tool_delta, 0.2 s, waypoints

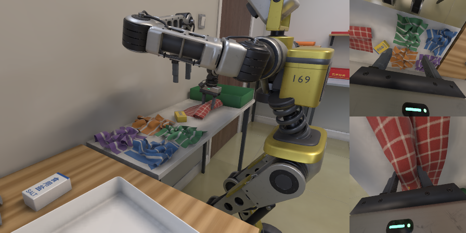R 195 378 1185, -9 99 7, -82 -11 57, 49. L 31 161 868, 0 100 0, -58 0 -82, 79. Base. Camera 413, 0 35 94, 100 -1 0

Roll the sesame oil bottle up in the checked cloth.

R501502498516501501495 L500500500 B500500500
